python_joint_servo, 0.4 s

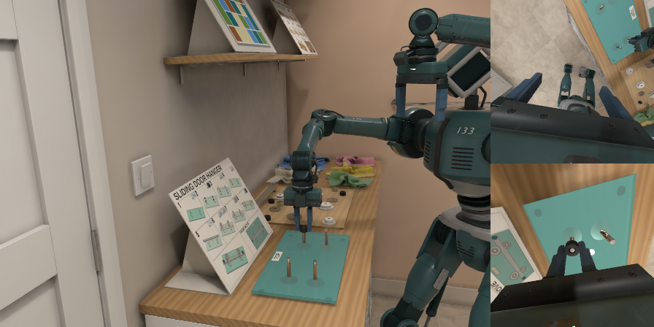R joints 101 29 -113 81 -77 74 0, 535 -154 72, 0 1 -100, -75 66 1, 25. L joints 156 26 -123 83 -35 102 -134, 389 148 434, 0 0 -100, 0 -100 0, 110. Torso joints 382. Base. Camera 1169 910 570, -38 -90 -23, -92 40 -5
right.servo_j([1.765, 0.498, -1.964, 1.405, -1.338, 1.300, -0.002])
right.gripper.move(0.025)
left.servo_j([2.718, 0.445, -2.145, 1.447, -0.608, 1.779, -2.345])
left.gripper.move(0.110)
torso.move(0.382)
base.move(0.000, 0.000, 0.000)

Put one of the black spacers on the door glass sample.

right.servo_j([1.709, 0.487, -1.980, 1.390, -1.373, 1.248, 0.001])
right.gripper.move(0.015)
